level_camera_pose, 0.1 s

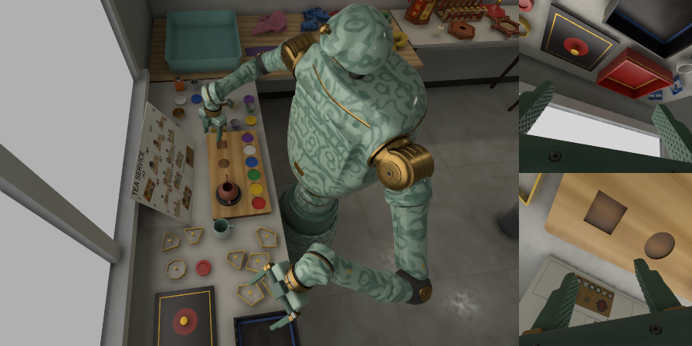R -159 972 787, -10 99 -12, 79 0 -61, 62. L 48 826 110, -57 77 -30, 47 0 -88, 110. Base. Camera 1095, 4 85 53, 100 -4 0
R460743447490599488579500439062 L512706278443577470547500412110 B500500500

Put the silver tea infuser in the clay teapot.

R456744460486598487568500427062
